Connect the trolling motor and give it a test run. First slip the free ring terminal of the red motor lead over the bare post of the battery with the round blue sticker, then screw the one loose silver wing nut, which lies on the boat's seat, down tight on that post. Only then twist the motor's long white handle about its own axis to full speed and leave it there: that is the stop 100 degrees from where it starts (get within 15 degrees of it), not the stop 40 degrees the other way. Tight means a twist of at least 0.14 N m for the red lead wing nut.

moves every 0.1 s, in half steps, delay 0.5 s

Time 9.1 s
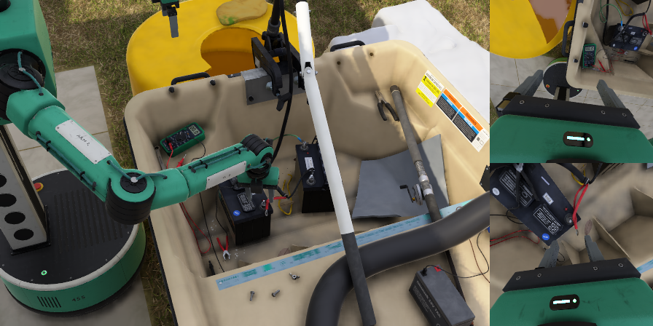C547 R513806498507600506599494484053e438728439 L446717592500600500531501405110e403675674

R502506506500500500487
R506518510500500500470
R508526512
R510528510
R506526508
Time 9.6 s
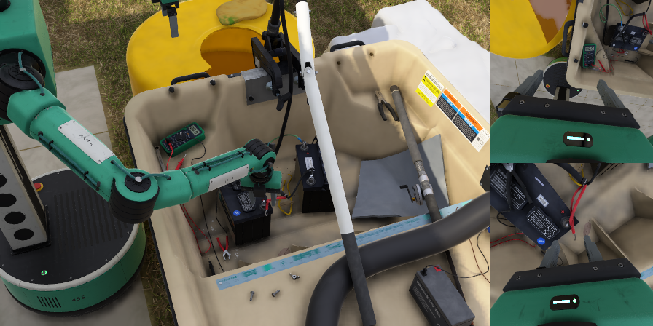C547 R515810498508600506599493484050e439729440 L446717592500600500531501405110e403675674

R502524504
R500520502
R500518504
hold
R498506502500502500480
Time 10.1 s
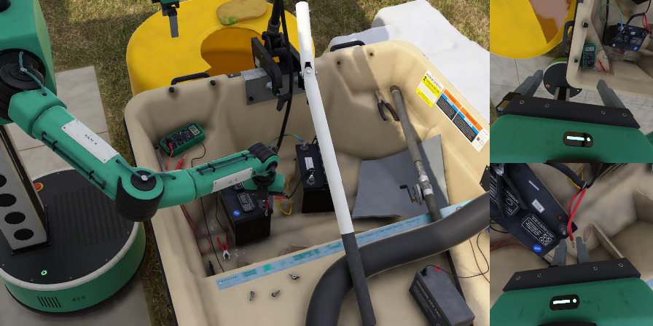C547 R517816501508600506599493484020e441732444 L446717592500600500531501405110e403675674

hold
hold
R502506500
hold
hold
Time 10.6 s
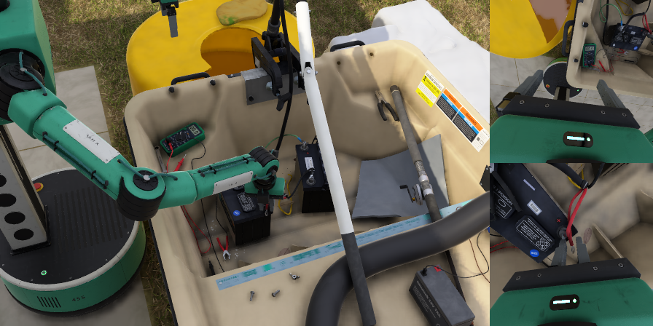C547 R518820501508599506599493484020e441735446 L446717592500600500531501405110e403675674

hold
R500502500498500494500
R500498500496500490500
R500492498495502484500
R498486498495504480500e493486484
R498476500493504474500
